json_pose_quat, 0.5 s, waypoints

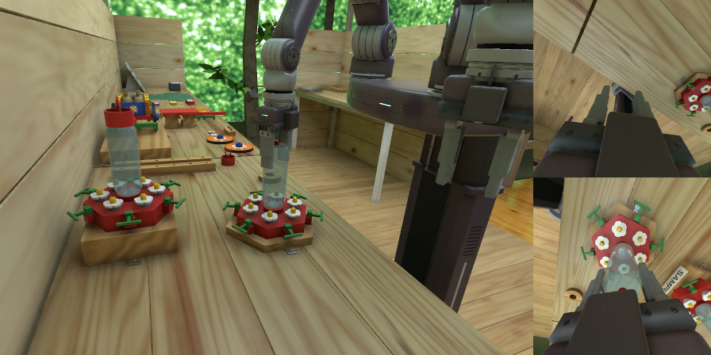R 398 57 178, 0 0 -100, 72 69 -1, 58. L 237 423 267, 0 1 -100, 57 -82 0, 44. Base. Camera 564 735 405, -20 -91 -37, -98 20 4
{"right": {"position": [0.398, 0.057, 0.178], "rotation": [0.001, -0.394, -0.919, 0.003], "gripper": 0.058}, "left": {"position": [0.237, 0.423, 0.267], "rotation": [0.002, -0.954, -0.299, -0.003], "gripper": 0.044}, "base": [0.000, 0.000, 0.000]}

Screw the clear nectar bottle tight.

{"right": {"position": [0.397, 0.056, 0.177], "rotation": [0.000, -0.761, -0.649, 0.002], "gripper": 0.055}, "left": {"position": [0.237, 0.422, 0.267], "rotation": [0.000, -0.954, -0.300, -0.005]}, "base": [0.000, 0.000, -0.001]}
